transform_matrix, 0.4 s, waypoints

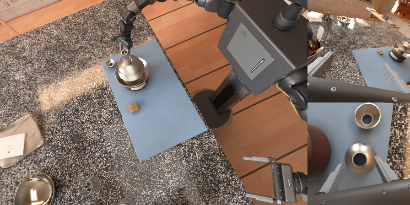R 628 -536 99, 35 12 -93, 33 -94 0, 69. L 421 432 405, 80 -47 -37, -48 -87 7, 110. Camera 655 245 1031, -6 -33 -94, -91 41 -8
right matrix: 0.875 0.330 0.354 0.628 0.307 -0.944 0.123 -0.536 0.375 0.001 -0.927 0.099; gripper: 0.069
left matrix: 0.361 -0.480 0.800 0.421 -0.124 -0.874 -0.469 0.432 0.924 0.070 -0.375 0.405; gripper: 0.110

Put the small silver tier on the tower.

right matrix: 0.875 0.330 0.354 0.638 0.306 -0.944 0.123 -0.533 0.375 0.001 -0.927 0.050
left matrix: 0.361 -0.479 0.800 0.421 -0.124 -0.875 -0.468 0.432 0.924 0.070 -0.375 0.405
